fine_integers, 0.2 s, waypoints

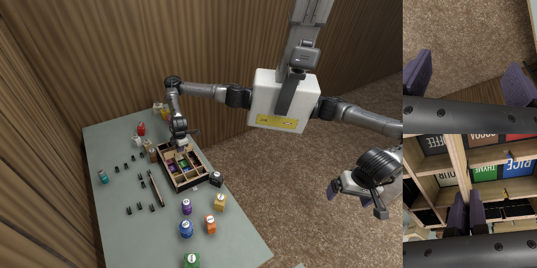R 290 -482 108, 4 -4 -100, 73 68 0, 5. L 552 191 334, 0 0 -100, 0 -100 0, 94. Camera 1001 -194 961, -70 -16 -70, -23 97 0
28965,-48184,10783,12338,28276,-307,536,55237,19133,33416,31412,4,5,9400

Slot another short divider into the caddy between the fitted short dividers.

28996,-48238,9816,12342,28302,-302,38,55217,19145,33405,31413,-14,2,9400
